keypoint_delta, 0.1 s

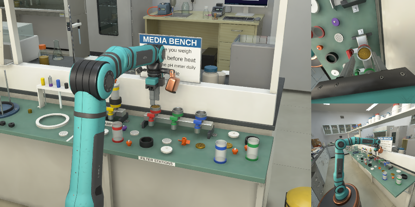R -12 659 1626, 0 100 0, 35 0 94, 50. Camera 796, 0 38 92, 100 1 0

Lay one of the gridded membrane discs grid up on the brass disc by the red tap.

R460493468502500499498500500
